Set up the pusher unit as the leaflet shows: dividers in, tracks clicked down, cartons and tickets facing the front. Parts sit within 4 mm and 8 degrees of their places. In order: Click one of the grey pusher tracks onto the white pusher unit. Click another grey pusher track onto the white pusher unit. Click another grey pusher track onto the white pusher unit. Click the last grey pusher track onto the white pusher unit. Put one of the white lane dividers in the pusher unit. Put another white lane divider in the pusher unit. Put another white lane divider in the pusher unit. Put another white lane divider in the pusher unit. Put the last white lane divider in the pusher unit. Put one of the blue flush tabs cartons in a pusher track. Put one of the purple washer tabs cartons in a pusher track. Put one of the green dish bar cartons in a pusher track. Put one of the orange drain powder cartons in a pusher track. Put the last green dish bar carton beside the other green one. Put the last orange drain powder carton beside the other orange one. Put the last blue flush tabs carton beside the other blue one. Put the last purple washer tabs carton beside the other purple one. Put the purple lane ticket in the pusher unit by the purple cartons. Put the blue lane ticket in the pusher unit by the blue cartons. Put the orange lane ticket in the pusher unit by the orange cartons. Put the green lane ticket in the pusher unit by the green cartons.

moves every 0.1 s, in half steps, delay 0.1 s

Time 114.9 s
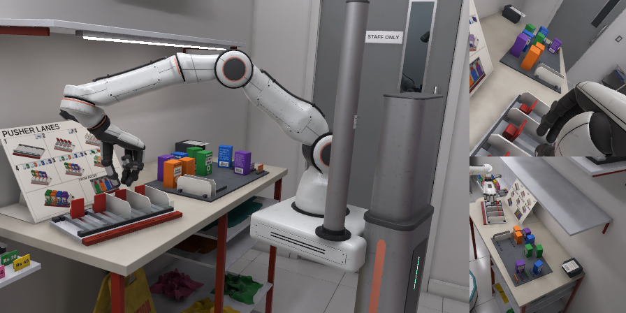C513 R420599575502600506565494576012t521550676i534583678m509583678r486558591l469555583e500510554

R584476599491492507500
R588492602491490507500
R590504604491488507500
R588516604489488507500
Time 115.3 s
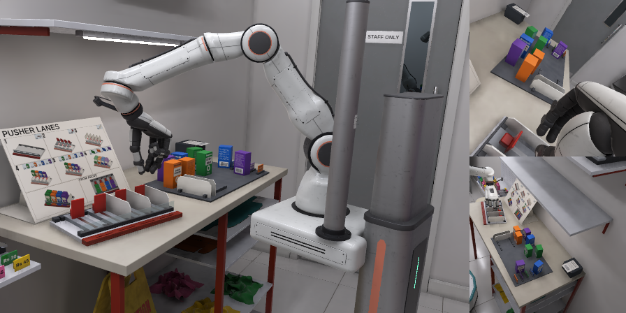C513 R436594595497600499560503580012t521550676i534583678m509583678r486557593l470555584e519492563

R586522605489490507500
R583522607491492507500
R582518605491492505500
R581518609494492503500
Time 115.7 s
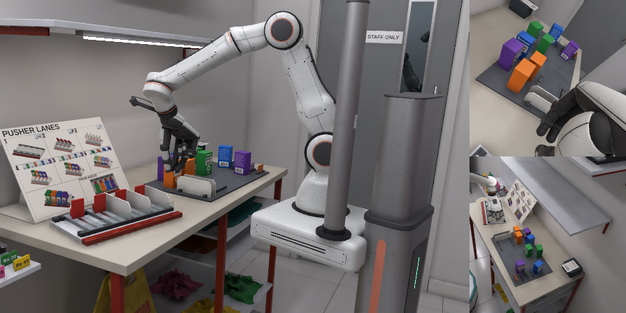C513 R455599620491599488552515584012t521550676i534583678m509583678r486557593l470555584e537483572

R581520609496494503500
R571518593496496501500
R563518578498496500500
R546516554
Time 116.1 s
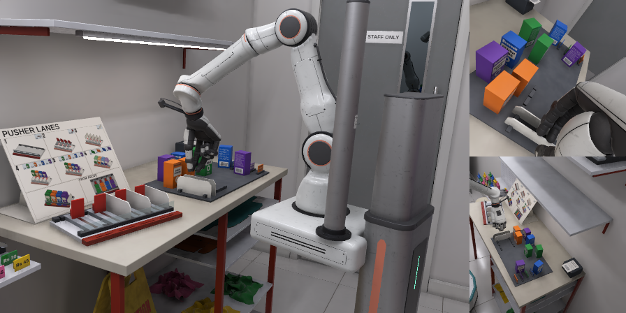C513 R469603640490598481547521586012t521550676i534583678m509583678r486557593l470555584e543482576

R530514532
R514506514
R503502504
hold
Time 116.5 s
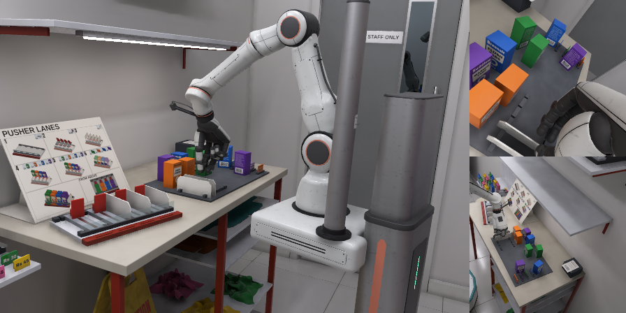C513 R476606648490598481546521586013t521550676i534583678m509583678r486557593l470555584e544482578

hold
hold
hold
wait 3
R500514498
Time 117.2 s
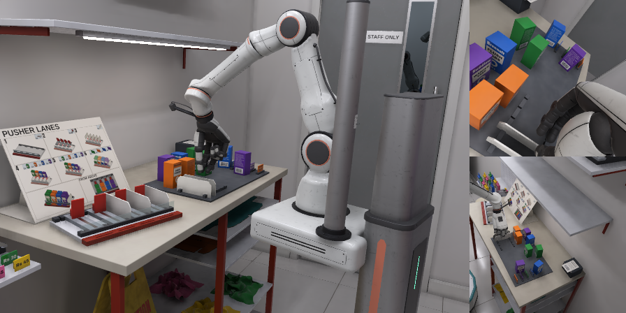C513 R476606648490598482547520586013t521550676i534583678m509583678r486557593l470555584e544482579

R500530498
R500540498
R502542498
R502534498
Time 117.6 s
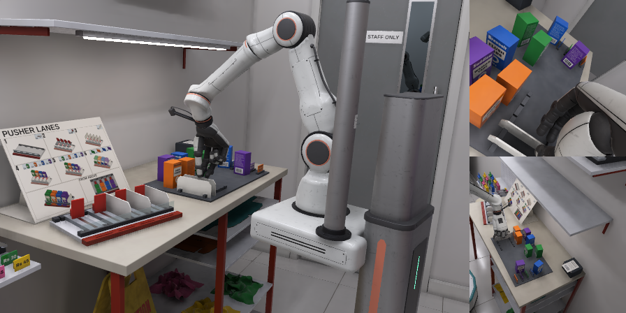C513 R476612648491598482547520586013t521550676i534583678m509583678r486557593l470555584e541484580

R502522500
R502508500
hold
hold
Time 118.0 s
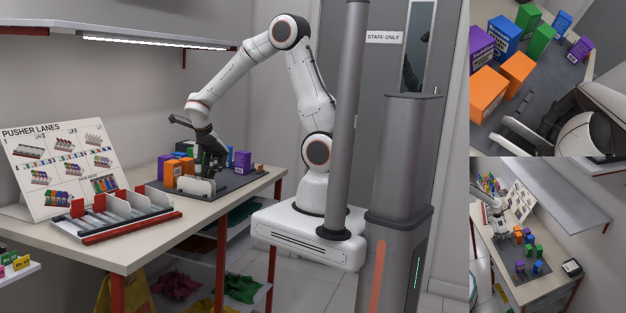C513 R476617648491598482547521586013t521550676i534583678m509583678r486557593l470555584e538485582

Rt500501501i500497500m500497500
Rt500503501i500495500m500495500
Rt500504500i500494500m500495500
Rt500506500i500494500m500494500
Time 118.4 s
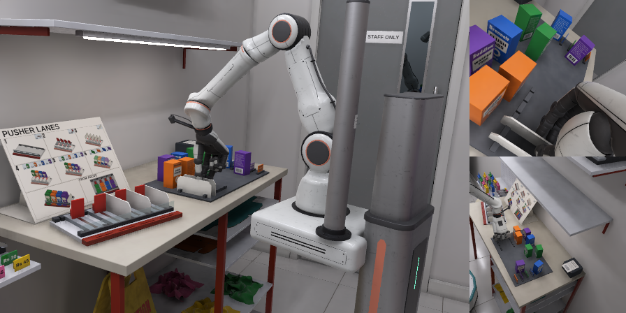C513 R476617648490598482547520586008t521551677i534580678m509580678r486557593l470555584e539485582

Rt500506500i500494500m500494500
hold
Rt501506497i499497498m499497498r500500499l500500499
Rt502514494i498494497m499495496r500500496l500501497
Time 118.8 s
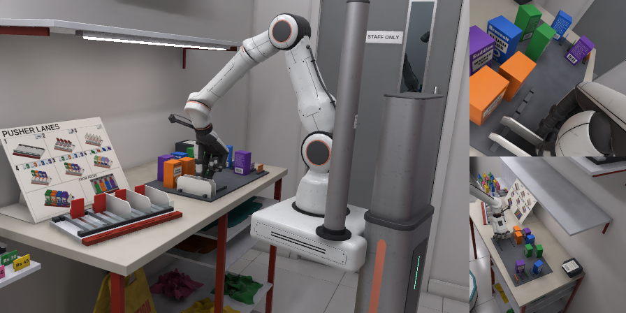C513 R476617648490598482547520586000t521554678i534575679m509576679r486557593l470555584e539485582

R502498500t502520492i497492496m499492495l501501496
R502486500t502518494r500500496l501501496
R502472498i498491496r500500496l501501496
R500456498r500501496
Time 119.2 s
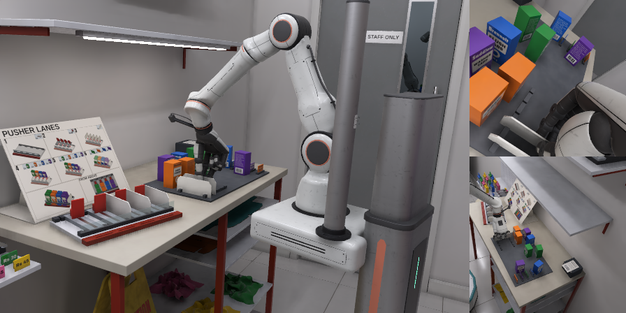C513 R476614648490598482547520586000t521556676i533576678m509576678r486557588l470556579e540484581

R500444498t502517494r500501496l501501497
R500428498r500501496l500501497
R500420496
R490428487r500501496l500501497
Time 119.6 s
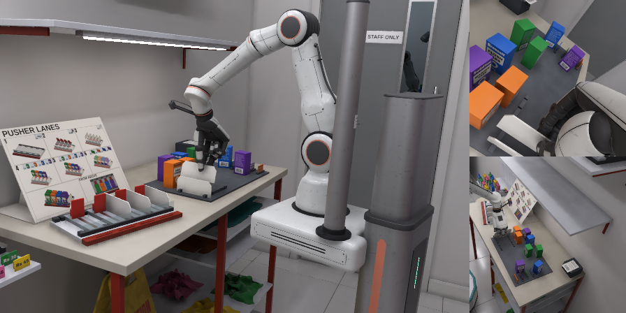C513 R476602648490598482547520586000t521557676i534576678m509576678r486558584l470558576e544482578

R478450469500502500500
R453470442504504499500r500501497l500501497
R434486417508506497500m499491496r499502498l500501498
R418496397510508497500
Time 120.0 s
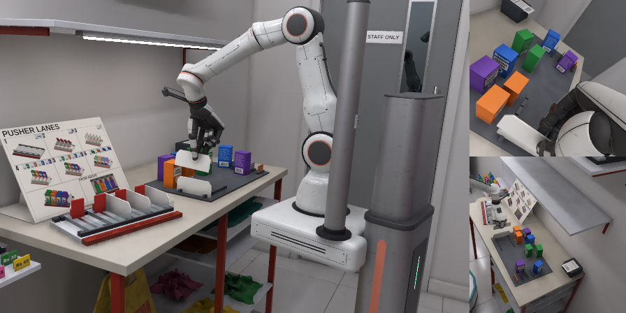C513 R468593639490598485549518586000t521557676i534576678m509576678r486559580l469559573e547481574

R413500388510510497500
R411500386508510497500
R413496390506508499500
R413492392506506499500
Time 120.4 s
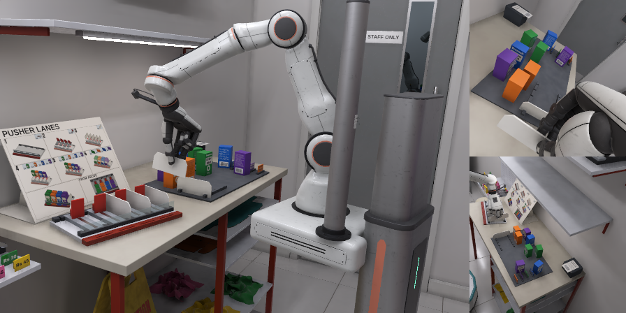C513 R450592616492600495555509583000t521557676i534576678m509576678r486560580l469559572e536484569

R413490390506506499500
R413490390506506499500
R415488393506506499500
R414486395506508499500
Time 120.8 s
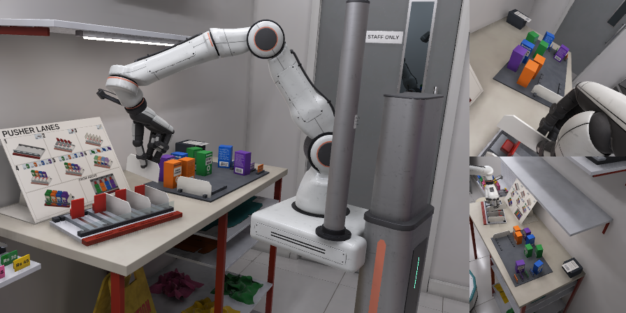C513 R429589589494600503560501580000t521557676i534576678m509576678r486560580l469559572e516495560

R416486397504508499500
R429490410504506499500
R439490424504504499500
R448492435504504499500
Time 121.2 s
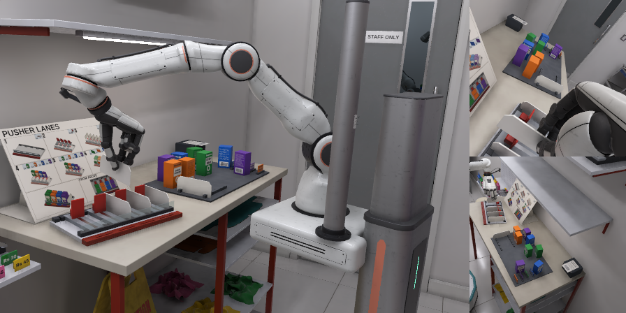C513 R415587571496600508564497576000t521557676i534576678m509576678r486560580l469559572e503507553

R456500448504504500500
R467512460502502500500
R475532471
R482556480500500502500
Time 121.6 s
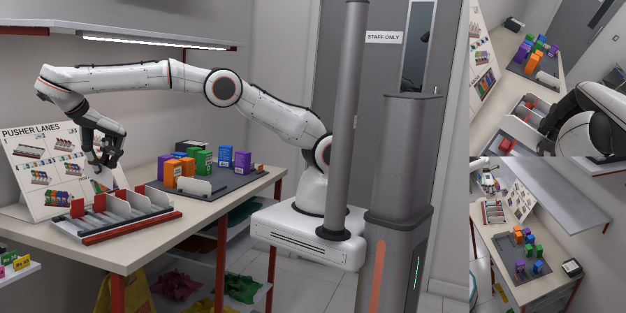C513 R406587560498599510566494574000t521557676i534576678m509576678r486560580l469559572e492524546

R489580491
R497588496
R500570500m499490495r500501499
R502542502
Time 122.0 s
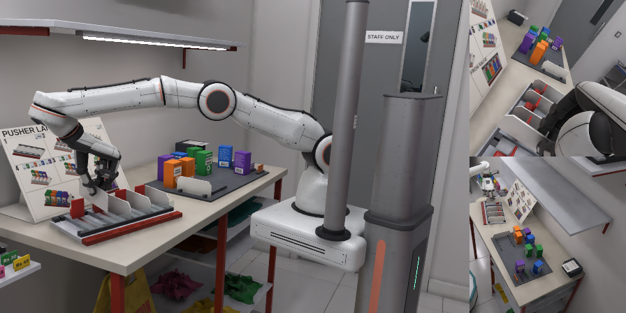C513 R404606558497599511567494574000t521557676i534576678m509576678r486560580l469559572e488533544

R502516502
hold
hold
hold
hold
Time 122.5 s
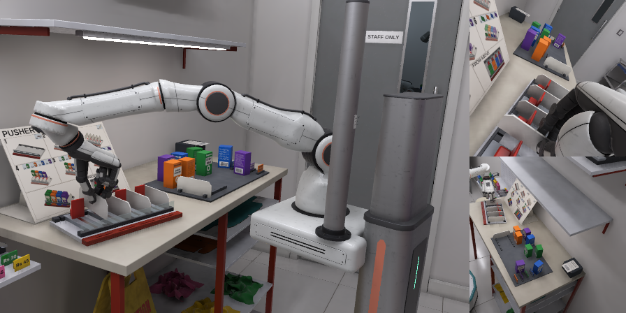C513 R403608558497599510566494575000t521557676i534576678m509576678r486561579l469559572e488533544

hold
R506496503
hold
hold
hold
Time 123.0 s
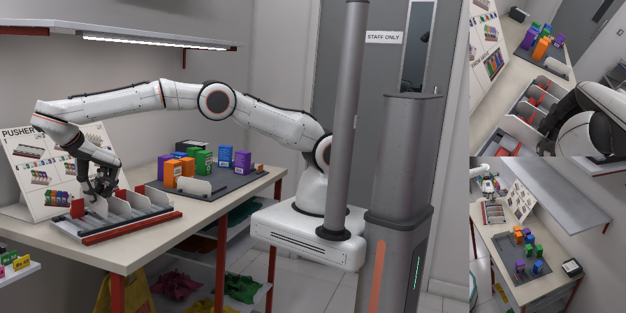C513 R404608558497599510566494575000t521557676i534576678m509576678r486561579l469559572e488533544

R504510502496500500500
R503520504494500497500
R504520502
R504508499498502500500
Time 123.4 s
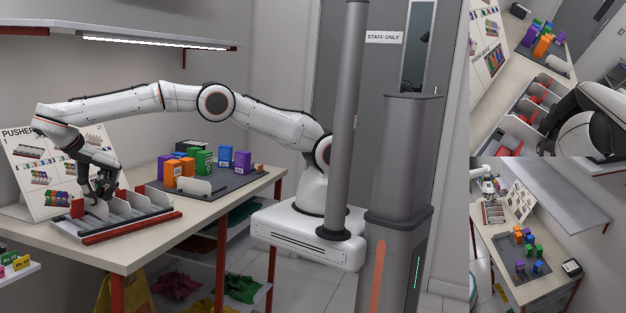C513 R404611559498600508566495575000t521557676i534576678m509576678r486561579l469559572e487534545

R505500495500504500500
R505502495500504500500
R504508497
R506510499
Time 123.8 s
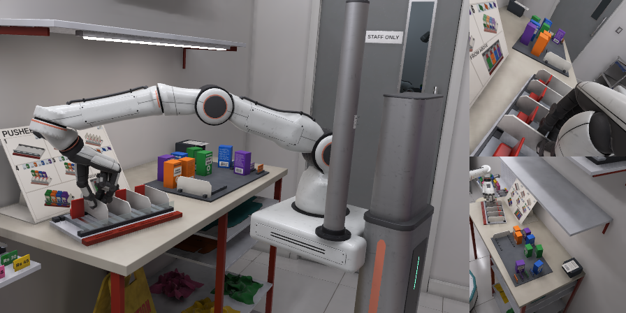C513 R404613558499600508568495573000t521557676i534576678m509576678r486561579l469559572e487536545

R506508501500498502500
R504504499500496502500
R504500497500492500500
R503500494498492500500
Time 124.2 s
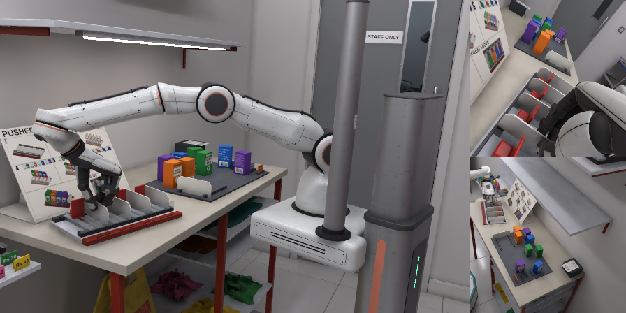C513 R405614558498600508567496574000t521557676i534576678m509576678r486561579l469559572e487534545

R505500495498496500500
R508500499500502498500
R506500501498504498500
R504502502495504495500
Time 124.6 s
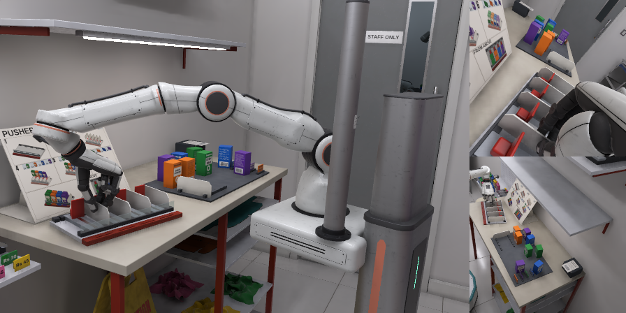C513 R405615557499600507565495576000t521557676i534576678m509576678r486561579l469559572e488533544

R499504506493502493500t501515495m499490495
R497504506493500493500
R500502504497500496500
hold
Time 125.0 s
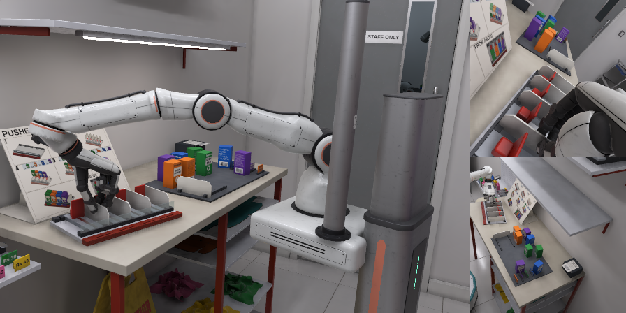C513 R404616558504600503566496575000t521557676i534576678m509576678r486561579l469559572e485539546

hold
Rt501512496i498493498m500492496
R504500500t500504499i499498500m500497499
Rt500499500i500501500m500501500
R504498500t500499500
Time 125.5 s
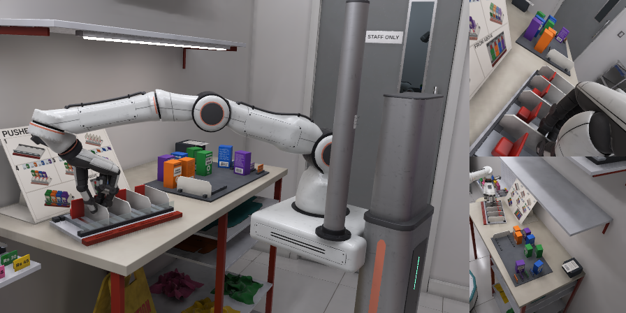C513 R404615558504600503566495575000t521556676i534576678m509576678r486561579l469559572e485540546

R504496500t500498500i500502500m500502500
R504492500t500498500i500503500m500503500
R504482500t500494500i500506500m500508500r500499502l500499502
R504472500t500493500i500507500m500508500
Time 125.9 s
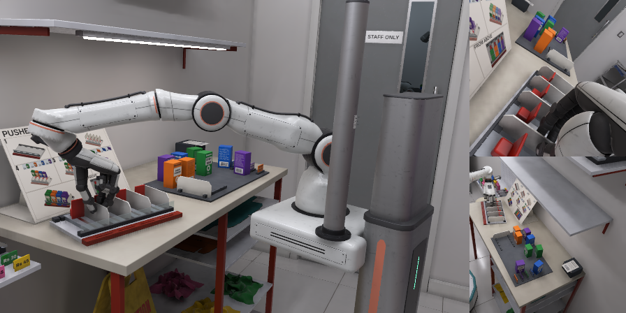C513 R405614558504600503566495575006t521553676i534580678m509580678r486560579l469559572e485540546

R502456500r500497509l501497507
R504444502i500503500r500498506l501498504
R513442512l501498508
R525448525t501500500r500498505
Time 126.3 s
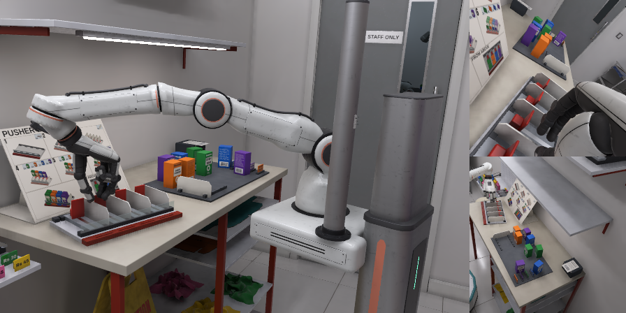C513 R404605558504600503566496575017t521547676i534585678m509586678r486558587l469556578e486538546

R539458543l501499506
R549470559l501500503
R556476567500498500500r500500503
R565482579500496500500r500501502
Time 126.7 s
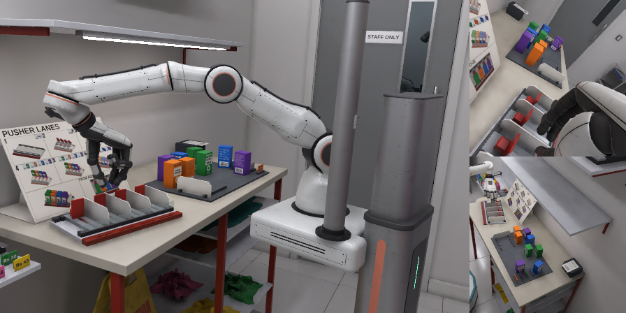C513 R412598568503600502566496575018t521547676i534585678m509586678r486556591l470555584e492522551

R575486592500496500500r500501502
R582492601500494500500
R588496606500492500500
R591500610500490500500
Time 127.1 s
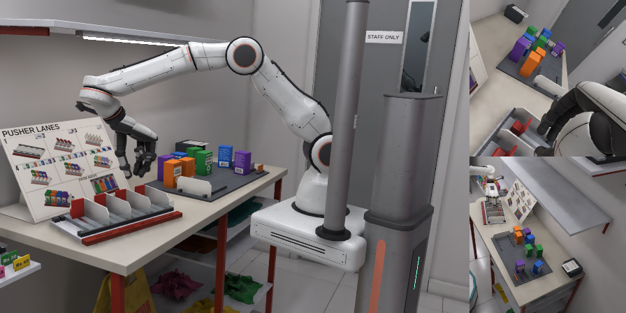C513 R428596588502600502562497578018t521547676i534585678m509586678r486557593l470556584e506503559

R591502610500488500500
R591506612500486500500
R589508612502486502500
R585512611502488500500
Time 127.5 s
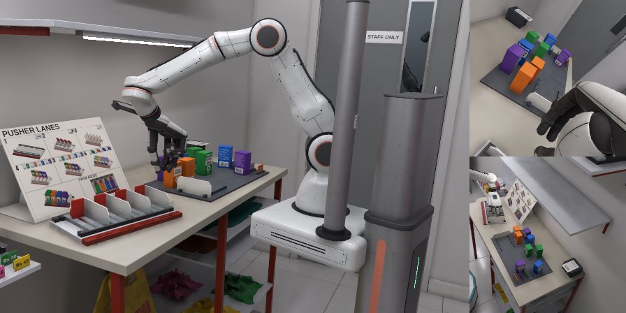C513 R446597612501600499554500584018t521547676i534585678m509586678r486557593l470556584e523490567

R587518614502490500500
R576526602502492500500
R568530587504494499500
R551528563
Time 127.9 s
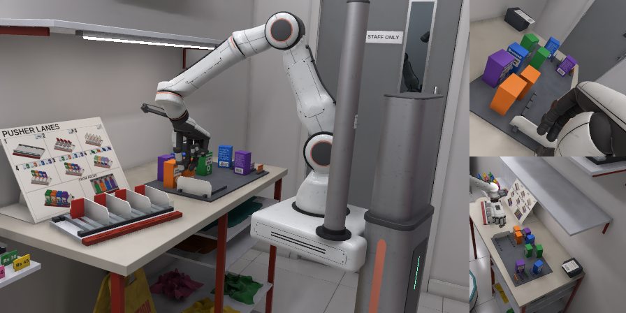C513 R463602635499600499548502588018t521547676i534585678m509586678r486557593l470556584e534485573

R530522536
R514514516502500498500
hold
R502498502502500500500
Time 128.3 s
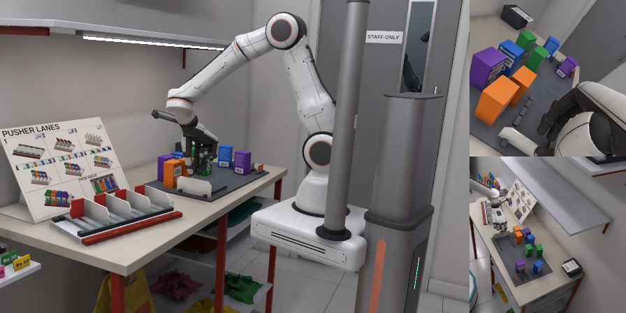C513 R468607642500600499547500588018t521547676i534585678m509586678r486557594l470556584e535485576

hold
hold
R502510500
R500522500
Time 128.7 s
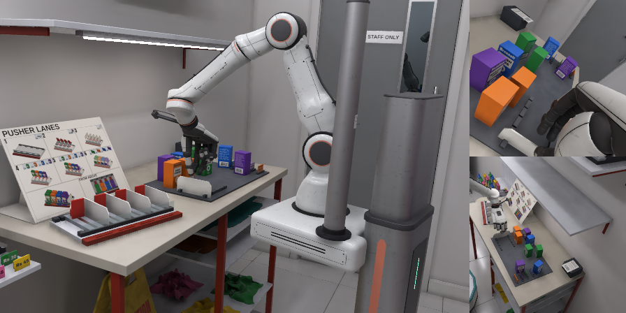C513 R468608642500600500547500588018t521547676i534585678m509586678r486557593l470556584e535485576

R502534500502500498500
R502538500
R502532498500500500500
R502522498
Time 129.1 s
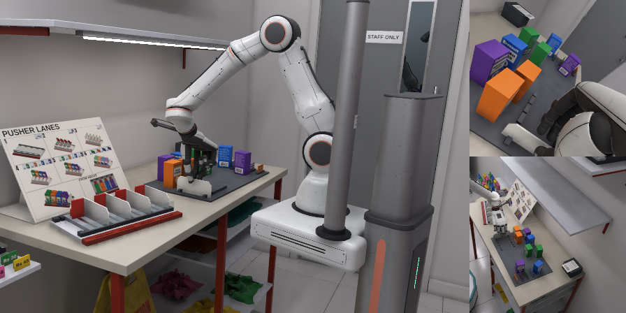C513 R468614642501600501547499588018t521547676i534585678m509586678r486557594l470556584e532487577

R502510500
hold
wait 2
Rt500503500i500496500m500495500
Rt500504500i500495500m500494500
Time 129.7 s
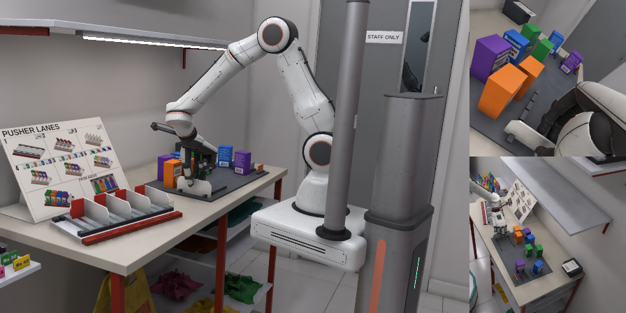C513 R468617642501600501547499588018t521547676i534585678m509586678r486557594l470556584e530488578

Ri500495500
Rt500504500i500495500m500494499
Ri500495500m500494500
Rt500503500i500495500
